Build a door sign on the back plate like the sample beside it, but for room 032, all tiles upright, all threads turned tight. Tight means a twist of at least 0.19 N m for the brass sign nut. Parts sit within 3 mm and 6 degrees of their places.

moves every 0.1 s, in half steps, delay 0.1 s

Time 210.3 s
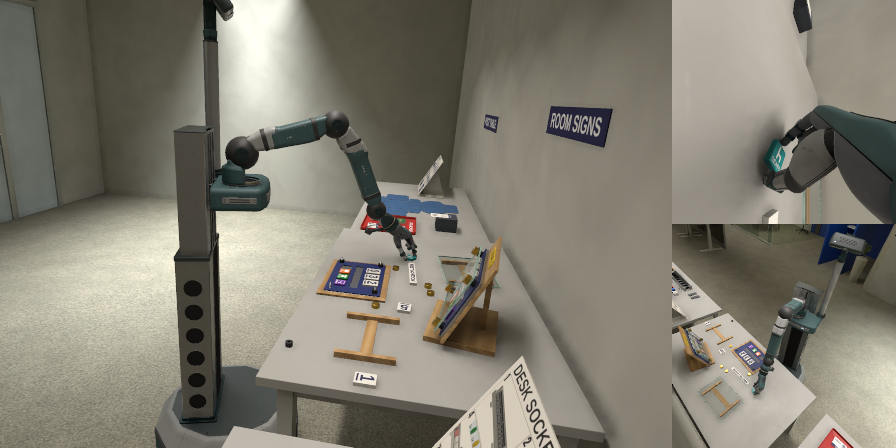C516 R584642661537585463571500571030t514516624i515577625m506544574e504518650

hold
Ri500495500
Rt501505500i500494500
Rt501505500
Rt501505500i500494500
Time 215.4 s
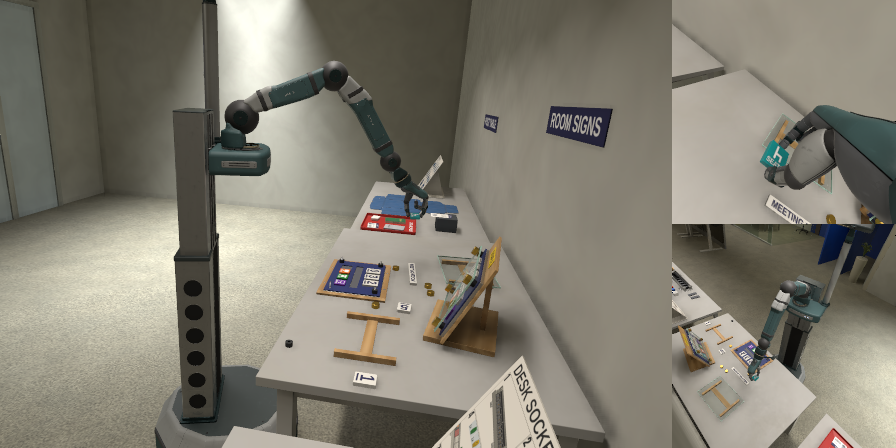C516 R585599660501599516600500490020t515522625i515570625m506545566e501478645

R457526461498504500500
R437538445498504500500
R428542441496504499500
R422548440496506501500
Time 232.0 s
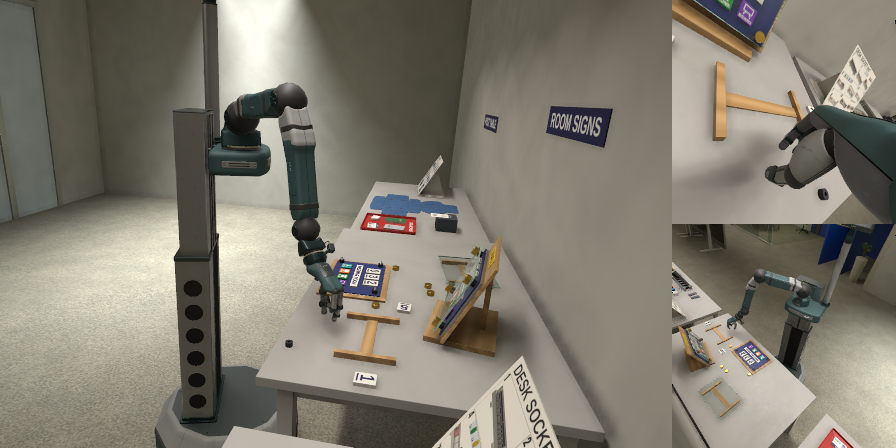C516 R503635515499600498555499416018t515523625i515569626m507544574e469500564

R420502409502526498500
R417500415502524498500
R424500426500520498500
R438500443500516500500
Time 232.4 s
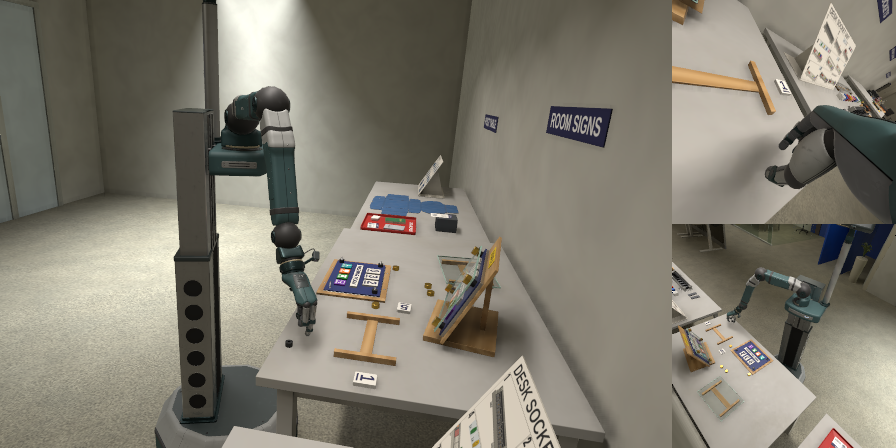C516 R487635499500600500540500408018t515523625i515569626m507544574e458503558

R461500468500510500500
hold
hold
R498500500
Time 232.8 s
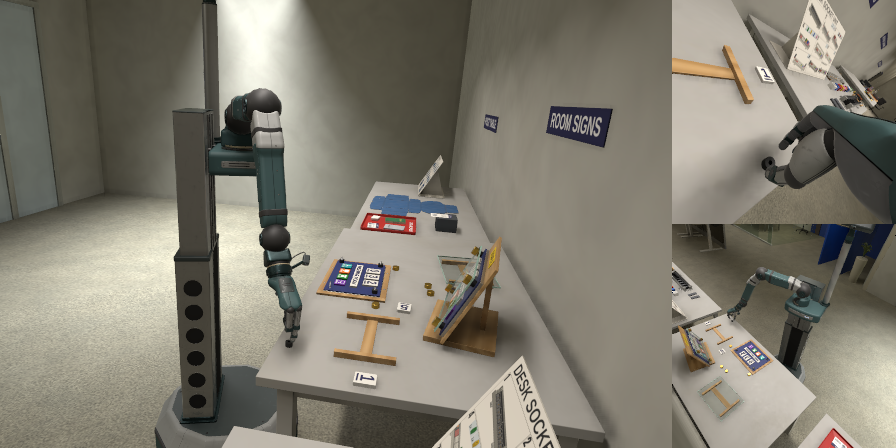C516 R483635495500600500536500407018t515523625i515569626m507544574e455504557

hold
hold
R496512499
R494526499
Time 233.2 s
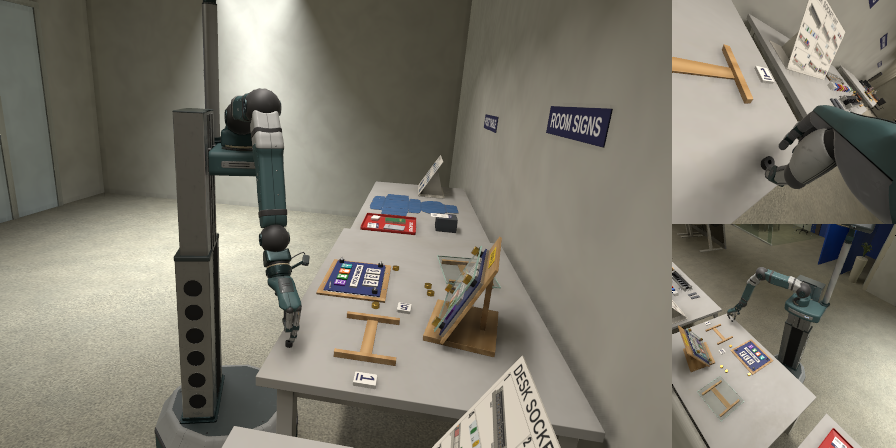C516 R482636494500600500536500407018t515523625i515569626m507544574e455504557

R496532501
R498528502
R500516500
R500506500
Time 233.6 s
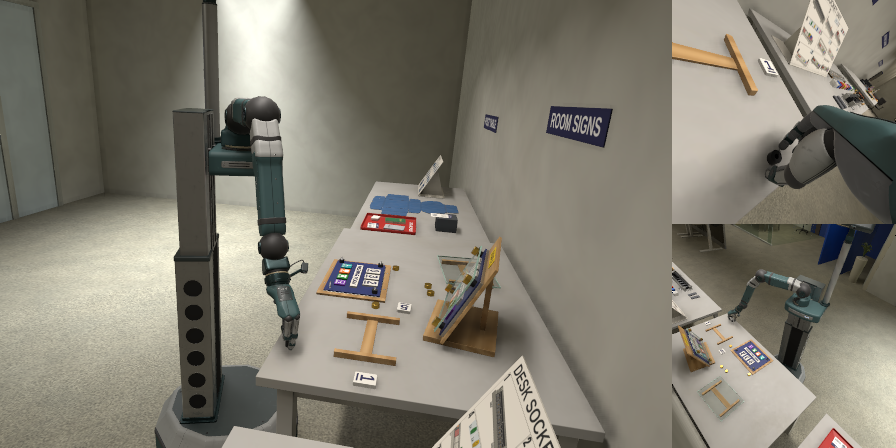C516 R482641494500600500535500407018t515523625i515569626m507544574e455509556

Ri500501500
hold
Rt500506500i500494500
Ri500494500
Rt500506500i500494500
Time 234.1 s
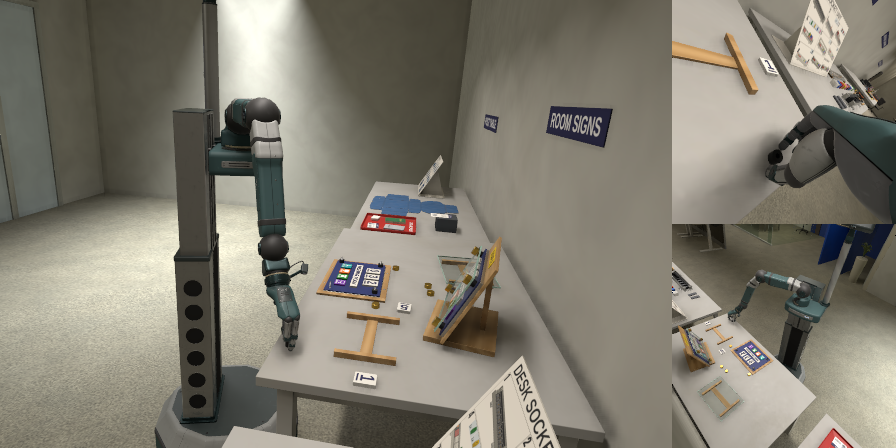C516 R482641494500600500535500406012t515527625i515566626m507544574e455509556

Rt500505500i500493500
Rt500505500
Rt500505500i501493500
Rt501502499i501495499
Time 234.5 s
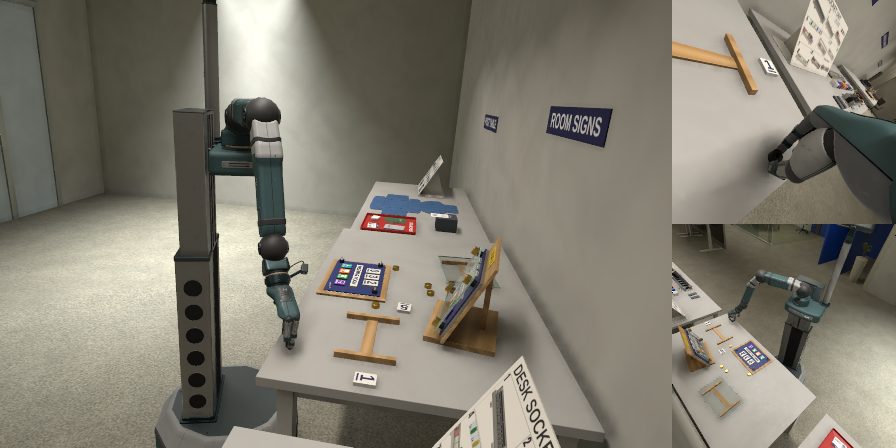C516 R482641494500600500535500406006t515532625i515562627m507544574e455509556

Rt501506498i502492497m500500499
Rt501510497i502489496m500500497
Rt501512496i502489496
R502498502t501512496m500500497
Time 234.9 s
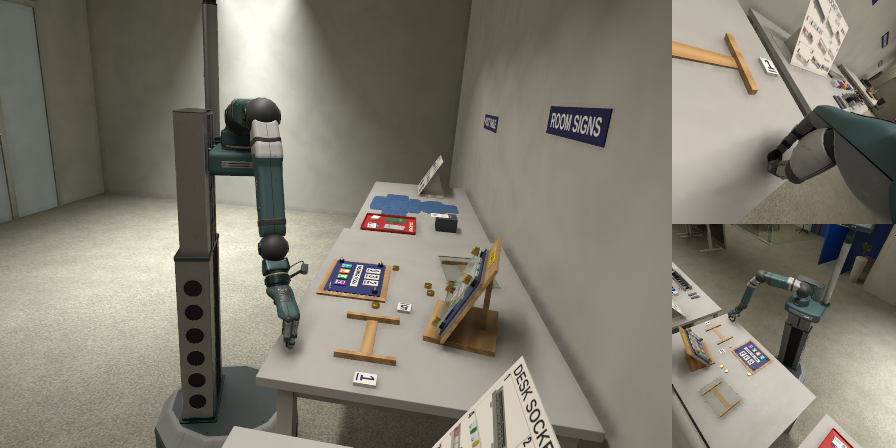C516 R482641494500600500535500406005t515532624i516560626m507544571e455509556

R511486516500498500500m500500497
R526474535500494500500t501511497m500500497
R541474565500488500500
R552484589500484500500m500500497
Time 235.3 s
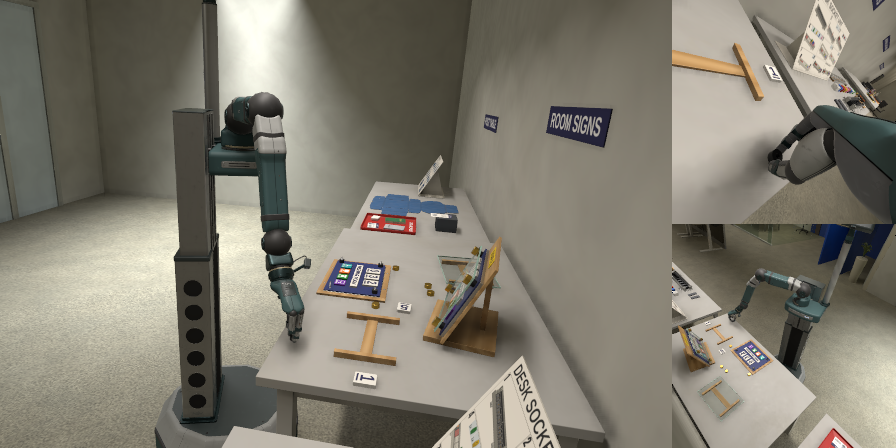C516 R486638501500600500539500408004t515532624i516560626m507544568e458504558

R556490602500482500500
R555492606500480500500
R550492609502480500500t502511497m500500497
R546492613502480500500
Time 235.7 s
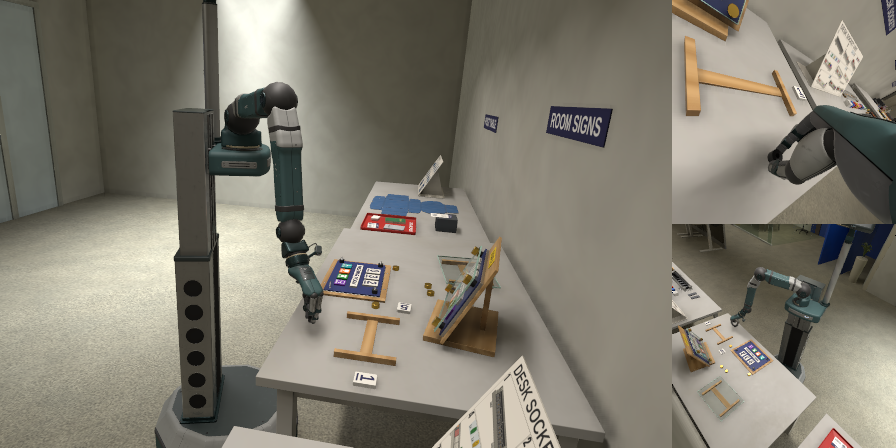C516 R496636522500600500552500414005t515532624i516560626m507544565e467498564

R539490615502480500500
R535490617500480500500m500501498
R528490617500478500500
R522490620500478500500
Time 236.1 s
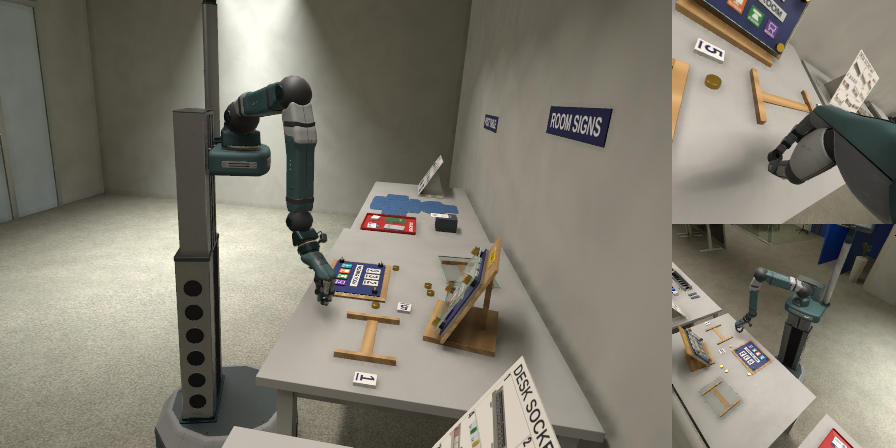C516 R503634546500600499564500423005t515532624i516560626m507545563e477493572

R514490619502478500500
R508490618502480500500
R503492602502482500500
R501494582500484500500
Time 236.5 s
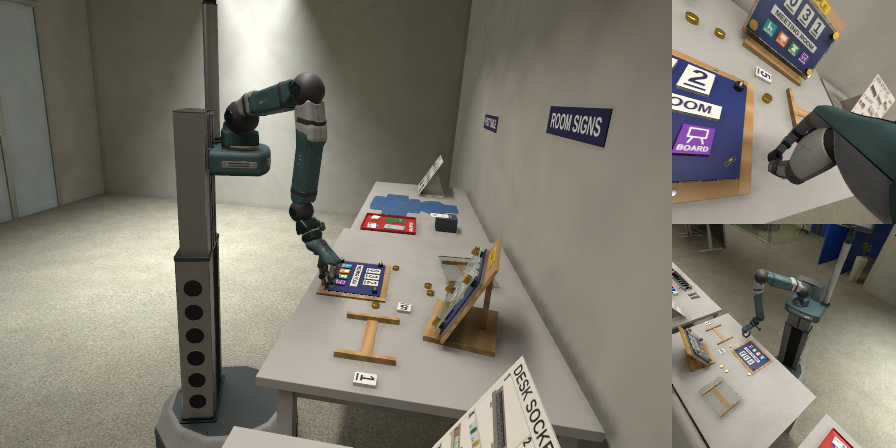C516 R504632568500600500574500433005t515532624i516560626m507545562e485491581

R501496549
hold
Rt503511497i501489497
hold
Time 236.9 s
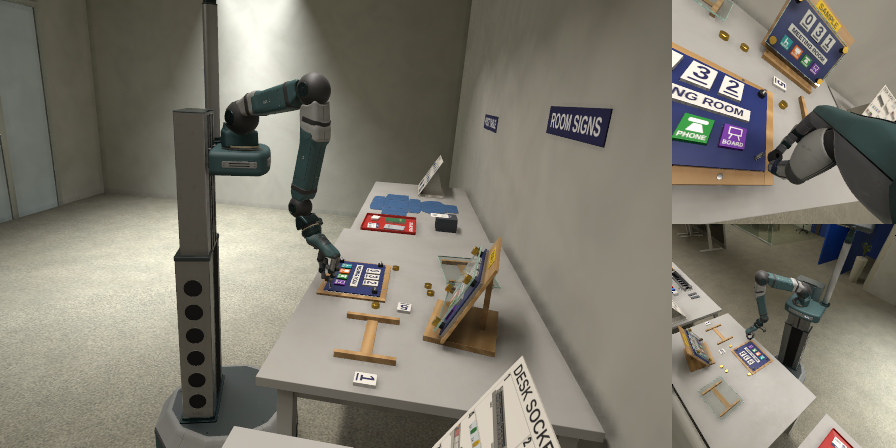C516 R504631574500600500577500436005t515532624i516560626m507545562e488491583

R502500500500500500500
hold
hold
R502500500
